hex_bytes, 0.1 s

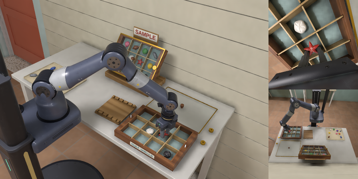R 193 980 903, 0 100 0, 77 0 64, 31. Base. Camera 1840, 2 61 79, 100 -3 0

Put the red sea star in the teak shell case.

7FD7F4892800800800C3C800800800
